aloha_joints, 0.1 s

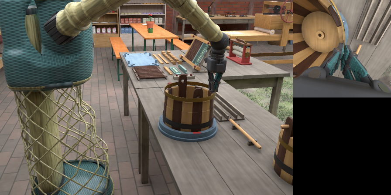R joints 124 35 28 91 -55 -56 -66, 806 -345 213, -3 0 -100, 100 7 -3, 4. Torso joints 724. Base. Camera 329 -1619 666, 10 93 -36, 99 -11 1
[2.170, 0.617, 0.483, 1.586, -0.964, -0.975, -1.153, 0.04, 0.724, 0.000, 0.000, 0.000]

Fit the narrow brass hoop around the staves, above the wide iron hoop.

[2.164, 0.615, 0.486, 1.579, -0.958, -0.984, -1.159, 0.00, 0.724, 0.000, 0.000, 0.000]
